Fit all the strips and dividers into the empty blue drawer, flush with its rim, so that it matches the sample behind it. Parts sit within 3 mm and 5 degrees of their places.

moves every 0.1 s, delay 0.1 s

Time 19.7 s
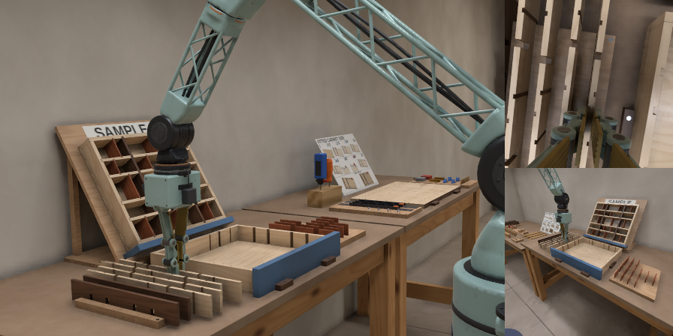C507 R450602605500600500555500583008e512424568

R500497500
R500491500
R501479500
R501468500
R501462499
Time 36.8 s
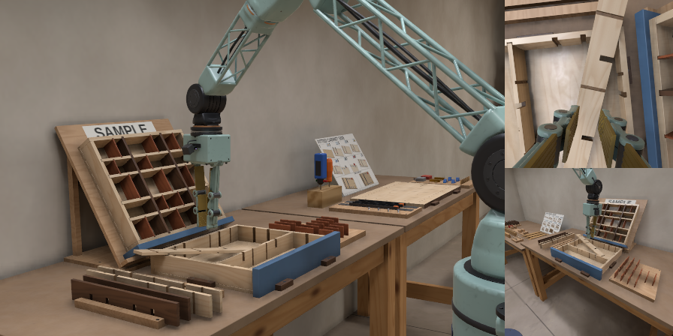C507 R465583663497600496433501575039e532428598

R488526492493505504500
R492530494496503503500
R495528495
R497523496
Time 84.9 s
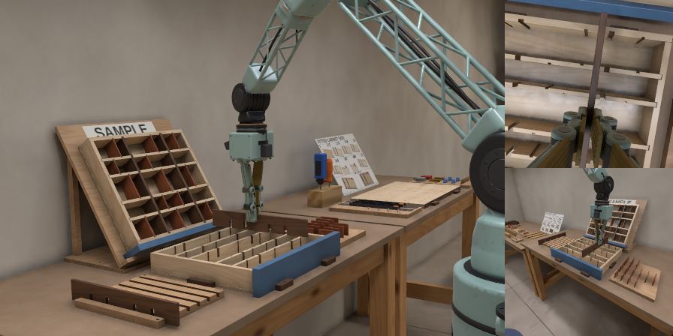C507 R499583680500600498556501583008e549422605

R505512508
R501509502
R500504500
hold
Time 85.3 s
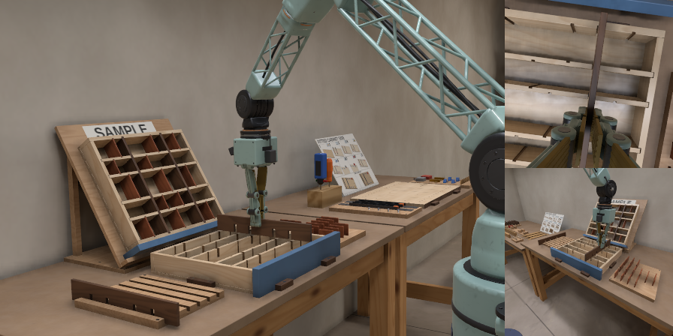C507 R501587683500600500556500583008e550425609

hold
hold
R500500500
R500501500
R500503500
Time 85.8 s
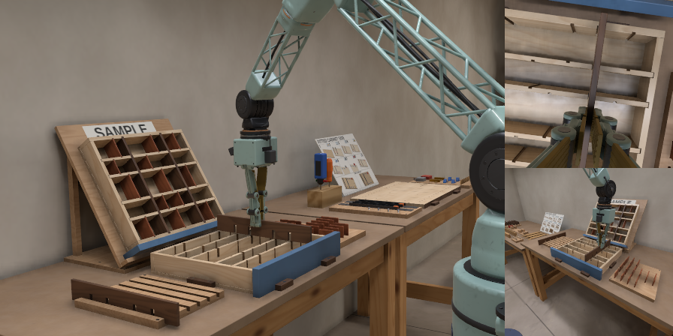C507 R501587683500600500556500583008e550425609

R500505500
R500506500
R500505499
hold
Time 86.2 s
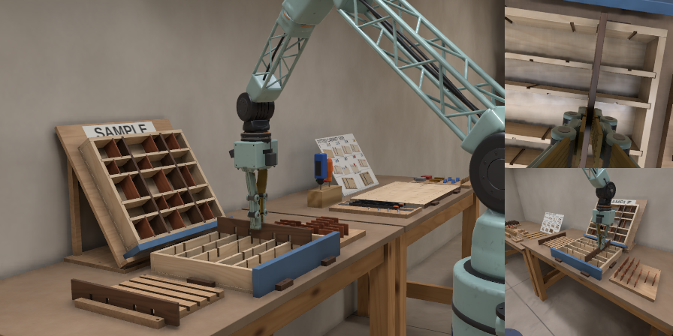C507 R501589683499600500556500583008e549426609

hold
hold
R500504500
R500509500
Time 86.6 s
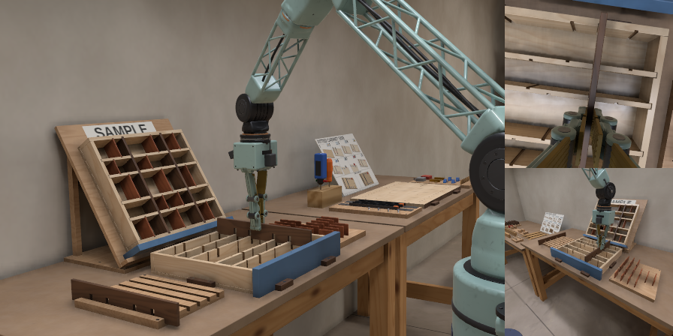C507 R501590683500600500556500583008e549426610

R500517500
R500521500
R500520501
R500516500
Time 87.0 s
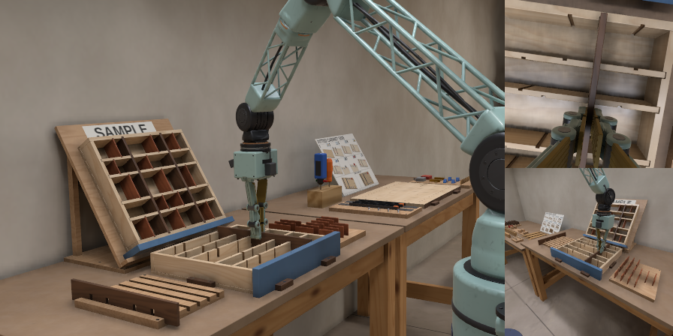C507 R501597683500600500556500583008e547430612

R500510500
R500505500500500500500
hold
hold
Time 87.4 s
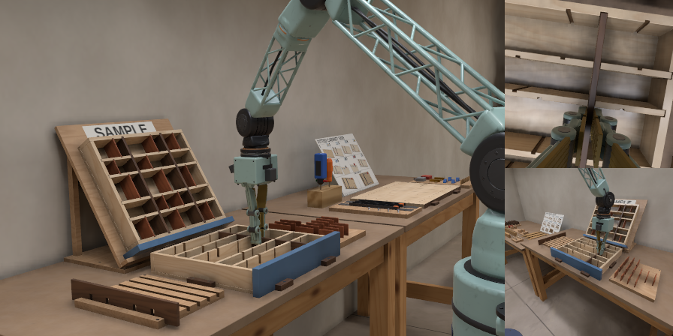C507 R501600683500600500556500583008e546432614

R500503500500500500510
hold
hold
hold
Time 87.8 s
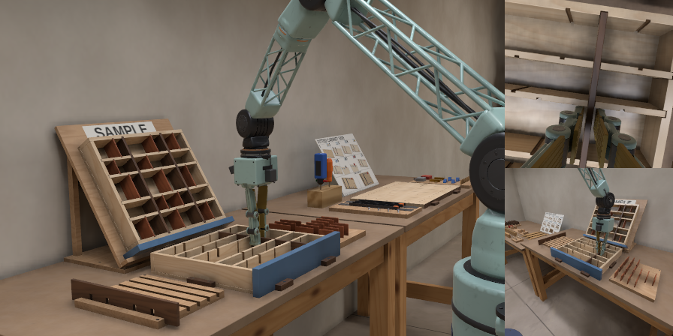C507 R501601683501600499556500583018e546433614

R500497500
R500494500
R500486500
R500476500
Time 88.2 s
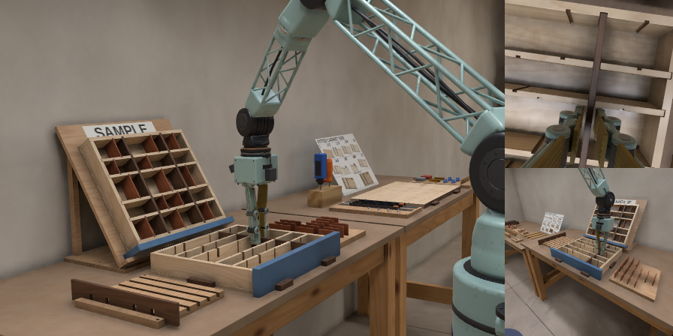C507 R501599683500600500556500583018e546432614

R498475497
R495482492500500500500
R487492483
R480497472
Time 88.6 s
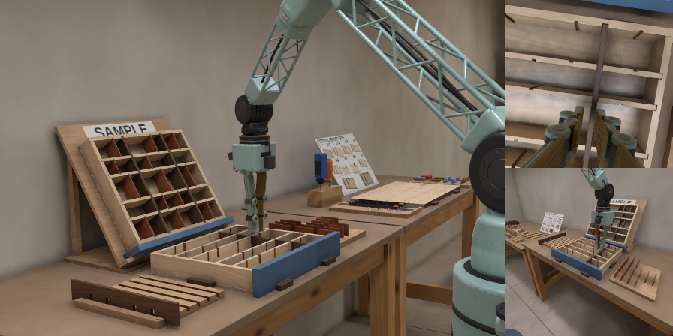C507 R499590681500600500556500583018e548426609

R473500464
R469500459
R467499456
R467500455
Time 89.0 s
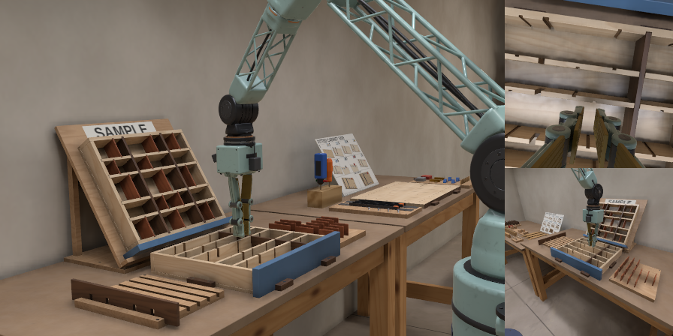C507 R488590665500600501556499583018e542423601

R468500456
R468500456
R467499456
R467500455
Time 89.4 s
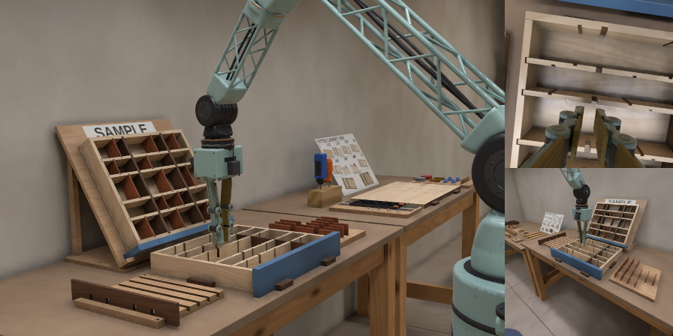C507 R474590645501600501556499583018e533420589

R467501455
R468500456
R468500457
R468500456
